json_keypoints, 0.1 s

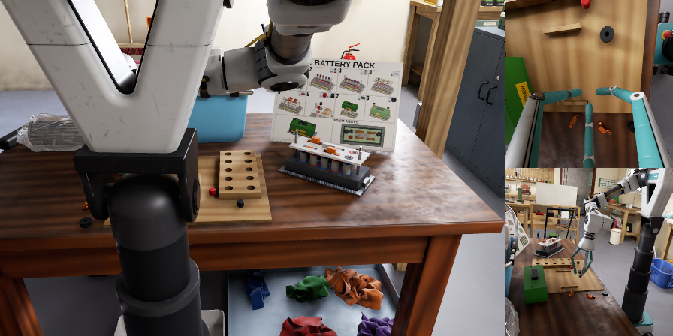R 466 166 69, 14 0 -99, -86 49 -13, 30, tips 0 -22 199, 20 11 198, -17 10 199. Base. Camera -447 -154 596, 88 2 -47, 3 -100 0
{"arm": {"points": [448.8, 166.4, 187.9, 487.4, 153.6, 72.2, 444.3, 178.2, 65.9], "thumb": [0.0, -21.6, 198.6], "index": [19.6, 11.3, 198.4], "middle": [-17.3, 10.2, 198.6]}, "base": [0.0, 0.0, 0.000]}

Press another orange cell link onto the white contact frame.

{"arm": {"points": [432.9, 240.0, 175.8, 466.6, 230.9, 57.3, 411.6, 250.9, 54.6], "thumb": [0.0, -25.7, 199.7], "index": [22.3, 12.5, 199.1], "middle": [-22.6, 13.4, 199.3]}}
